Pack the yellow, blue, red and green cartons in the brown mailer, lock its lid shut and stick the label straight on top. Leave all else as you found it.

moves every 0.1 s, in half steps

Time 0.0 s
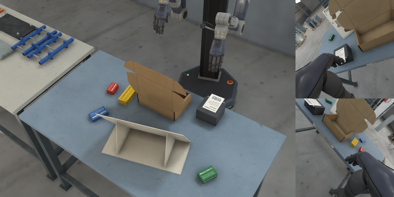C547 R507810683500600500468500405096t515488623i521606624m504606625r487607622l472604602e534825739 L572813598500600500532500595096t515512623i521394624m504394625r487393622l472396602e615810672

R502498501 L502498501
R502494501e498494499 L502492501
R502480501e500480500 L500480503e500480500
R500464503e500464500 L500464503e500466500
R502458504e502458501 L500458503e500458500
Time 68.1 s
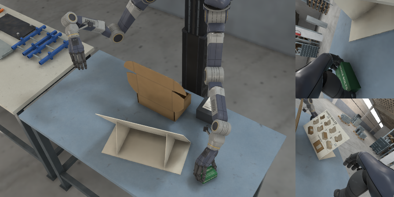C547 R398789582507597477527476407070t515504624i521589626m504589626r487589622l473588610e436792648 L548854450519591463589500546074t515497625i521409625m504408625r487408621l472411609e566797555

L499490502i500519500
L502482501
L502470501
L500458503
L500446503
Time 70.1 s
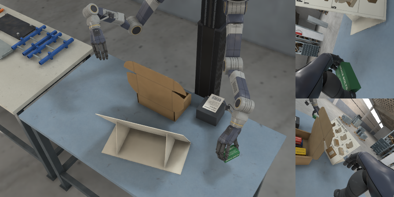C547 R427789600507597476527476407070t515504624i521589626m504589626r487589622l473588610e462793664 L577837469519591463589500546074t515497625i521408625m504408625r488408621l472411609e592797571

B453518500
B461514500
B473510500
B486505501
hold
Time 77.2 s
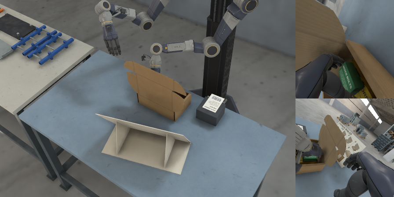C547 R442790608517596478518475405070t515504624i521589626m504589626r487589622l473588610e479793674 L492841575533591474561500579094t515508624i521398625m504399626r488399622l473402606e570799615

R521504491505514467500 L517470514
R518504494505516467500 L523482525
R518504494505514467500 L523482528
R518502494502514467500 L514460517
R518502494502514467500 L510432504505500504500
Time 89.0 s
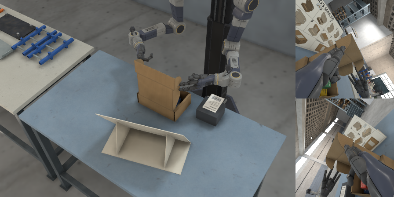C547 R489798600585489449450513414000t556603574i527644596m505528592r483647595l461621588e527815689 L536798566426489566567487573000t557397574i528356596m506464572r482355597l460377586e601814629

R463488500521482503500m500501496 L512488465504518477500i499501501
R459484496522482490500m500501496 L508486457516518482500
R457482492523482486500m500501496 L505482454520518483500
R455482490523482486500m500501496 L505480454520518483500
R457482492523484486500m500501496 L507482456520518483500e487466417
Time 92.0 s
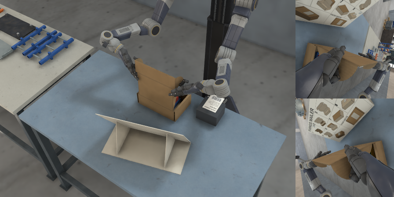C547 R476789581596487476496580440000t556603574i526644597m506535573r482646596l461621588e488792657 L522789547449488585556420522000t557397574i527356597m505464572r482353595l460377586e584790583

R506500500498498499500m501501500
R507500501m500502499 L499500507m501500500
R514506512496496499500m499502499 L507508517500504506500
R522514524492494501500m498502499 L516514527498506509500m502500500e515520513
R524518531489494501500m498501500 L522518532498508509500e524526515
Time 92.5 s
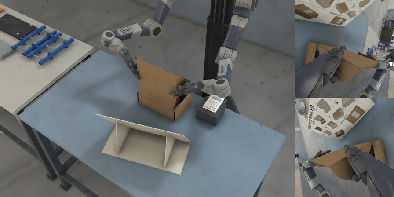C547 R478791585597489478495578438000t556603574i526644597m505537571r482647596l461621588e490794659 L525791550451489586558422523000t557397574i527356597m506464572r482353595l460377586e586793585

R524518531487494500500m498500501 L522518532498508511500e527526515
R522518530489494501500m499498502 L522520530497506513500m499500501e529524515
R522520530489492501500m501497502 L523522528495506512500m498500501e529522515
R519524530486492501500m503497502 L522524527495506512500m497500501e531520513
R518528528486494501500m503498501 L522526524494506513500m497500500r501501501e529518512
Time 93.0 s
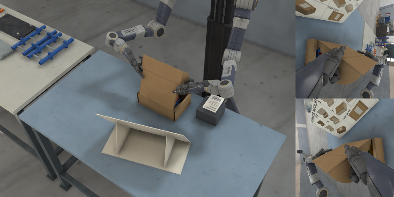C547 R483797592598490484496570429000t556603574i528644597m506534574r482646596l461621588e495800664 L531797557456489589567430525000t557397574i528356597m505465573r482354596l460377586e594800590

R519528527486494504500m503500499 L522526524492506512500e528516514
R517530526486494504500m502502497 L519528524491506513500m500499499e522516517
R517530526485496505500m500503498r500499501 L519530524490504512500m503499499
R517530523485498508500m498504499 L517530523488502511500
R516532522485498508500m497504500 L516530522487502512500i499501501m503500500
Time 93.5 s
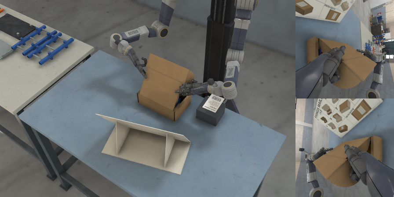C547 R487805599599495487492560420000t556603574i528644597m507537571r482646597l461621588e501805670 L536805563459495591574440530000t557397574i528356597m506464571r482354596l460377586e600805596

R516532522485498508500m497503501r501500500 L516532522487502512500m503500501r500500499
R516532522484498510500m497500502 L517532520485500511500m502501502
R514530520485500511500m498497502 L514530517485500511500i499499499m500501502
R508518512492500506500m500496500r501501499 L509518511m498501501r501499500
R503506505m503495499 L503506505497502503500m498500499r501500501
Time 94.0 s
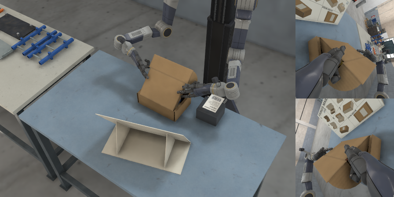C547 R490812603599502487488550414000t556603574i528644597m504536573r483646596l461621588e506809674 L539812566459502591579450536000t557397574i528356597m507465573r482353595l460377586e603809603

Rm503495498 Li499500500m497499498
Rm503496498r501500500 Lm497498497
Rm503500498 Lm497498498r501500500
Rm502504499 Lm499499499
Rm500506502 Lm501501501
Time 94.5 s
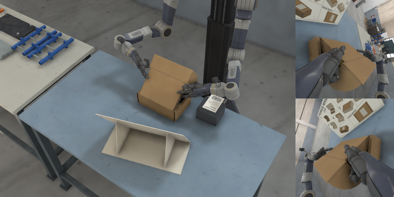C547 R490812603599502487488550414000t556603574i528644597m508534570r483646596l461621588e506809674 L539812566459502591579451536000t557397574i528357597m503463570r482354596l460377586e603809603

R505508504496498502500m497506502 L503506505497500503500m503502503
R509522511489498506500m497505503 L508522512491500508500m503502503
R509532513485498514500m497501501 L509532513482502511500m503502503
R507530514485496521500m499498500 L509530511475506507500m501500500
R505524510486494528500m500497499 L509524508469508505500m499499499r501499499
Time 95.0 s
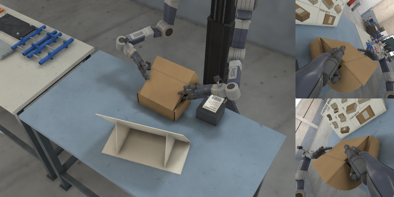C547 R491819606598514489484538409000t556603574i528644597m505538573r483646596l461621588e509810677 L541819569461514591583462541000t557397574i528357597m507465574r482354596l460377586e605810606

R503522508488492532500 L506522505466508502500
R503522508490492533500m501499500 L506520505465508501500
R503520508490492533500 L508520507463508500500
R503520508490492533500r502501499 L508518507464508498500r502500500
R502520510490492533500r499499501 L509518505464508498500r500502502
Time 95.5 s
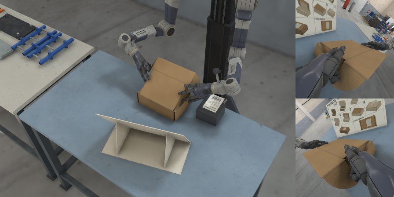C547 R491826608590544493481523404000t556603574i529644596m506536572r484647596l461621588e511812680 L543826569467544583586477546000t557397574i528356596m506464573r483353595l460377586e606811609

R499518510491490535500 L509520502464510498500
R499518510494490534500 L510520501466510497500
R498520511494490534500 L510520501467510495500
R496520510494490534500 L511518502466512494500
R496518510495490533500 L513518500466512494500
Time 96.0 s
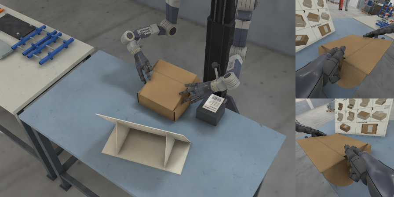C547 R489832610571570497485511402000t556603574i528645596m506536572r482645597l461621588e514813682 L546832568477571567590489542000t557397574i528355595m506464573r482355597l460377586e608812613

R498518511497490534500 L513518500466510494500
R497518513496488536500 L511518502466510494500
R498516514494488534500 L511516502466512494500
R498516514495490533500 L514516502466512494500
R500516516497490534500 L516516503466512494500
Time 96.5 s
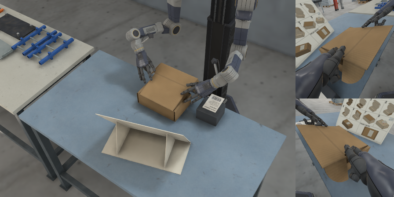C547 R487838613545590499493503400000t556603574i527645595m506536572r482645597l461621588e519814686 L550838567487590542594498535000t557397574i527355595m506464573r482355597l460377586e610814619

R500514516497488534500 L515514505466510494500
R503512515497488534500 L516512509468510494500
R509510521498492527500 L518510516476508495500
R518506531498498514500 L525506527487500497500
R522502535499504502500 L525502535498494499500
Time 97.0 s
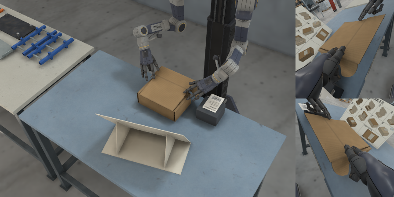C547 R489841619523597499499499400000t556603574i526645595m506536572r482645597l461621588e528815693 L555841570492597522595501530000t557397574i527355595m506464573r482355597l460377586e613815630

R525500532499508492500 L521500537507490504500
R527498526500512482500 L514498536515484507500
R526498522499514473500 L507498535521480510500
R524498518499514467500 L504500535524478512500
R522498517498514466500 L504498535525476514500
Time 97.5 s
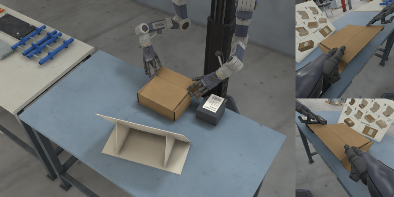C547 R496840625543590494487499401000t556603574i527645596m506536572r482645597l461621588e535814697 L557840581479591535588503547000t557397574i527356596m506464573r482355597l460377586e616814641

R525496517498514466500 L505498534525476514500
R525494517498514466500 L505496534525476514500
R524494512501516469500 L504494530528478511500
R520492507508518470500 L503492521530484505500
R517490504512518471500 L501490514534488500500
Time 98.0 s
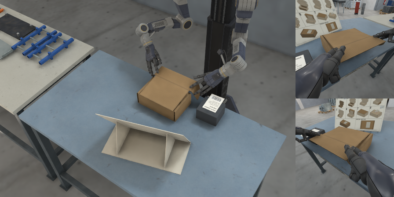C547 R503837628567573486472507404000t556603574i527644596m506536572r482646596l461621588e539814699 L558838588463577552577495563000t557397574i527356597m506464573r482355597l460377586e617812650

R516488503514518472500 L501488508535488499500
R517488502515518473500 L502486510535490499500
R519488503516518472500 L502486513534490498500
R517486504515518471500 L502486513535490496500
R517486504514520472500 L502486513537490497500
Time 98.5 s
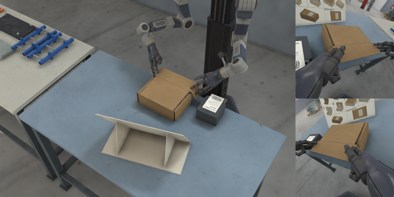C547 R508833628581555481460529413000t556603574i527644596m506536572r482646596l461621588e540814700 L558834592458557570570471565000t557397574i527356596m506464573r482355597l460377586e616813646

R513492506509516471500 L503492508534490503500
R506502508498508469500 L507500504531494513500
R498510509488502468500 L510508501527498524500
R494516510482500469500 L511516499525500527500
R496516510485500474500 L510516498519500521500
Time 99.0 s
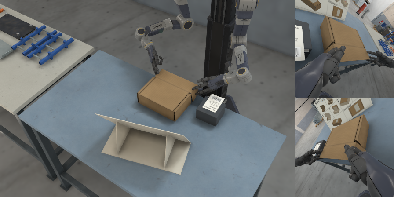C547 R508834630592528474465534413000t556603574i528644596m506536572r482646596l461621588e540814698 L559834592448529581573466559000t557397574i528356597m506464573r482354596l460377586e614814643

R499508507493502486500 L506508500509500511500
L503502503503500503500
Li498500500
hold
L500500503
hold
L500502503
hold
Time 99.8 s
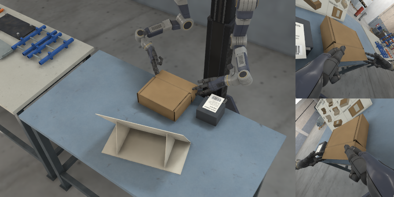C547 R508835630593525473465533412000t556603574i529644597m506536572r482646596l461621588e540814698 L560835592447525581574467559000t557397574i529356597m506464573r482354596l460377586e614814642

L500502503
hold
hold
R505504497 L496504505
R510506495 L493506508
R508508497r501499501 L495508506
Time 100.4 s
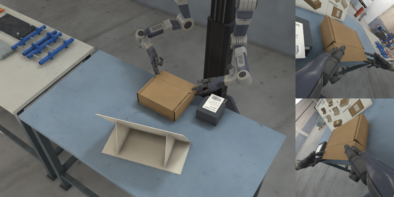C547 R509835629593525472465533412000t556603574i530644596m506536572r482646596l461621588e540814698 L559836593447526581574468559000t557397574i530356596m506464573r482354596l460377586e614814643

R504508498501498498500i497499501 L497508503
R501508498r501499501 L499508502
R503508497 L497510503i496501501
R507508495r499500500 L493508505
R511508494 L489508506r499500500
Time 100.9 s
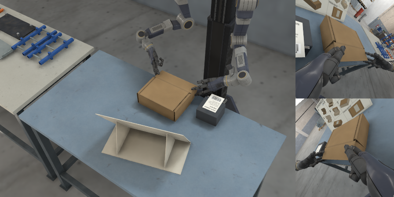C547 R509836629592526471464532412000t556603574i532643596m506536572r482646596l461621588e541813699 L558837593446526580574469560000t557397574i533357596m506464573r482354596l460377586e614814643

R513508491i494499501 L487506509i493501502r500500501
R515506489r501499501 L485506511i493501502r501500500
R516506487r502498502 L484506510r502502502
R517508486r503498503 L484506510i493502503r503503503
Ri494499502 Li493501502r504502502
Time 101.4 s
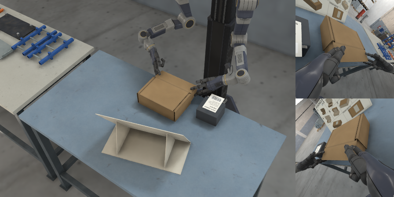C547 R511837627591527469461532413000t556603574i533643596m506536572r480648593l461621588e542813700 L557837594444528578572469563000t557397574i533357597m506464573r480353595l460377586e615813645

Ri494500500r502497504 Li494499500r503502502
Li494499499
Rr502497504
R507506495 L491506508
R497502503i494500501 L502504501
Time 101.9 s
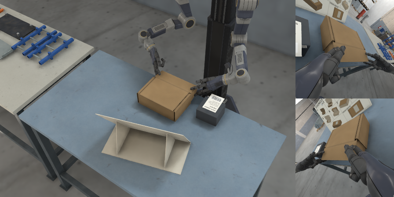C547 R511837628591527469461532413000t556603574i533643596m506536572r480648593l461621588e543813700 L557837594444528578572469563000t557397574i533357597m506464573r480353595l460377586e615813646

R487498512 L514500493r503502503
R483494514 L515492492r502502502
R487488512i495501499r500499501 L512488495r500500499
R491484511r500499501 L512484495r500498497
R492484509i497501499 L511484494
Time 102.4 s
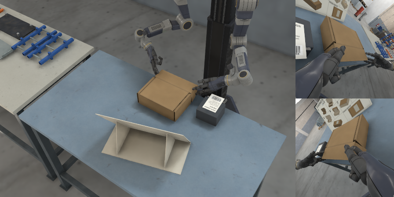C547 R508834630593525473465534412000t556603574i528643597m506536572r482645597l461621588e540814698 L560834592447526581574467559000t557397574i528356597m506464573r481357600l460377586e614814642

R496490505 L505490497i498500500r501498498
hold
R502498501
hold
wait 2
L502498501
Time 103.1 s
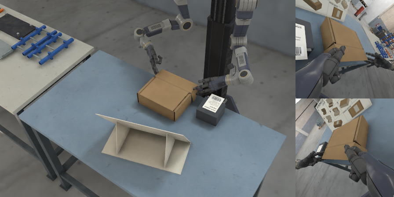C547 R507833631593525473465534413000t556603574i527643597m506536572r482645597l461621588e539814698 L560833591447525581574467559000t557397574i527357597m506464573r482355598l460377586e614814641

L503498500
hold
hold
hold
R503500500 L499500504
R506502500 L498502506
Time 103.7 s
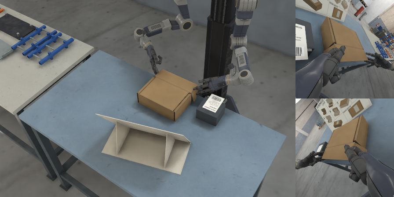C547 R507833631593525473465534413000t556603574i527643597m506536572r482645597l461621588e539814698 L560833591447525581574467559000t557397574i527357597m506464573r482355598l460377586e614814641

R507504498 L496504507
R507504498 L495504506
hold
hold
hold
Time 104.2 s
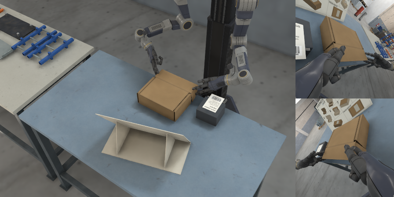C547 R508834630593525473465534412000t556603574i527643597m506536572r482645597l461621588e540814698 L559834592447525581574467559000t557397574i527356597m506464573r482355597l460377586e614814642

L506498500
L511498496
L508500497
R502502501
L502502501
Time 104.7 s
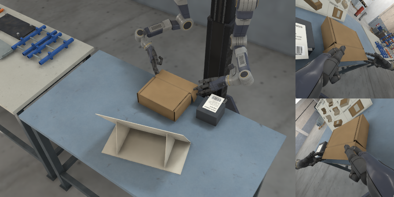C547 R508834630593525473465534412000t556603574i528643597m506536572r482645597l461621588e540814698 L561834591447525581574467559000t557397574i527356597m506464573r483355597l460377586e614814641

hold
hold
hold
R507506498 L500504503
R510510495 L500508503
R508510497i498500500 L500508503
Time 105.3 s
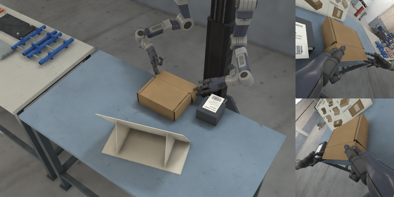C547 R509835629593525472465533412000t556603574i530643597m506536572r482645597l461621588e540814698 L561835591447525581574467559000t557397574i528356597m506464573r483354597l460377586e614814641

R506508500 L497508503
R503510500i496500501r500500501 L497508503
R503510500i496499501 L496508505
R504508495r500499501 L493508505
R509508492i494499501 L488506508
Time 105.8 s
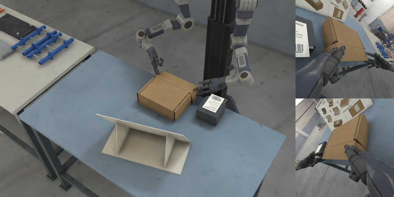C547 R509836629592526471464532412000t556603574i532643597m506536572r482646597l461621588e541814699 L561836592446526580573468560000t557397574i530356596m506464573r483355597l460377586e614814642

R513508491 L484506510
R515506489r501499501 L481506510
R512506489i494499502r502498503 L482504511i497502503
R513506491r503497504 L482504511i497504506r500500499
R512506489r504497504 Li498506508
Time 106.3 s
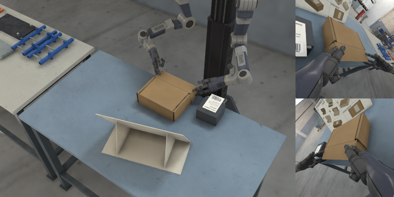C547 R511837628591527470462532413000t556603574i532643597m506536572r480648594l461621588e542813700 L559836592443527578572469563000t557397574i529352591m506464573r482354597l460377586e614813644

Ri494499501r504496505 Li499508510r500499499
R509506492i494500500 Li499508510r501498497
L489506509i499509510
R507506495r505497504 Lr500498497
R496504505 L493504508i498509511r500497496
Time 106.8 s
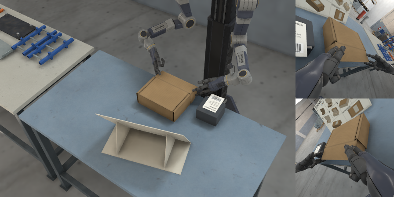C547 R511837628591527469461532414000t556603574i533643597m506536572r481647594l461621588e543813700 L559837592443527577571469563000t557397574i530353592m506464573r483355598l460377586e614813645

R487500512i493501500 L499500504i498510511r499496495
R484492513 L502494504i496503505r500501500
R487486512i494502498r502498502 L505488504
R490484512 L507484504
R491484511 L508484499i498502502r500499500
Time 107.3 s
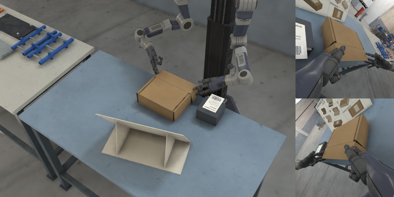C547 R508834630593525473465533412000t556603574i527644596m506536572r484644598l461621588e540814698 L560834592446526580573467559000t557397574i527357598m506464573r482355597l460377586e614814642

R495490506i499500500r498500500 Li499500500r500500501
hold
hold
L502498501
hold
hold
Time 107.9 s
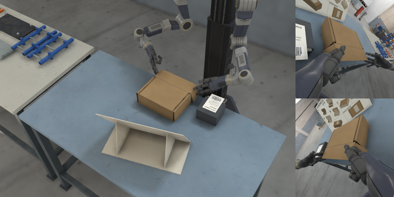C547 R507833631593525473465534412000t556603574i527644597m506536572r483645598l461621588e539814698 L560833591447525581574467559000t557397574i527357598m506464573r482354597l460377586e614814641

R506500500500502500500 L498500499500502500500
R510502498500504500500 L494502495500504500500
R511504496 L494504498
R508504497 L497504503
L499502504
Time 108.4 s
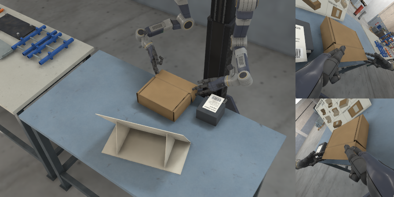C547 R509834630592525471464534413000t556603574i527644597m506536572r482645597l461621588e541813699 L560834591449525582575467557000t557397574i527357598m506464573r482355598l460377586e614814640

hold
hold
hold
L504498498
L508498497
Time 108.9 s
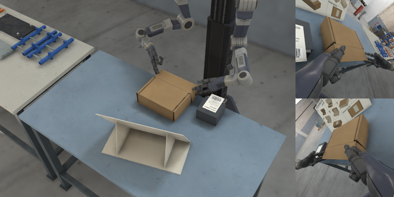C547 R509834630592525471464534413000t556603574i527644597m506536572r482645597l461621588e541813699 L560834591448525582575467557000t557397574i527357598m506464573r482355598l460377586e614814640

R502500501 L507500498
R502502501 L503502500
L502502501
hold
Ri499500500
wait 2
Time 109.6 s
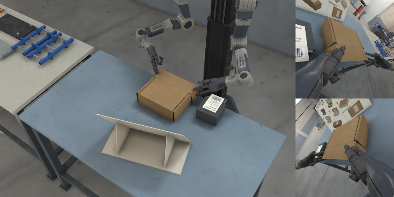C547 R509834630592525471464534413000t556603574i528643597m506536572r482645597l461621588e541813699 L560834590448525582575467557000t557397574i527357598m506464573r482355597l460377586e614814639

R506506500 L500504503
R508510497 L500508503
R507510498 L500508503
R504510498 L499508502
R503510500 L499508502
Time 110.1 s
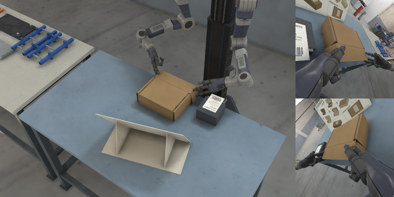C547 R509836629592525470463532413000t556603574i531643597m506536572r482645597l461621588e541813699 L560836590448525582575468558000t557397574i529357598m506464573r482355597l460377586e614814639

R504510498r500500501 L497508503
R507508495i495499501r499500500 L493508505
R509506492r500500499 L489506506
R512506489r501499500 L485506508
R513506488r502499502 L482506511
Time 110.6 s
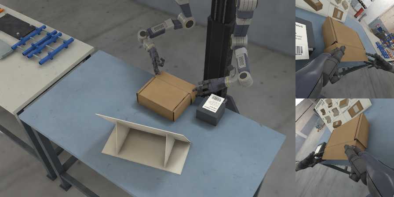C547 R511837628591526469462532413000t556603574i532643597m506536572r481647594l461621588e542813700 L559837591446526580574469560000t557397574i530356596m506464573r482355597l460377586e614814641

R513506488 L482506511i497501501
R512506489r503497504 L482506511i497503503r501500500
Ri494500501r504496504 Li497504505r500500499
L487506509i497502502r500501500
R509506492i494500500r504496505
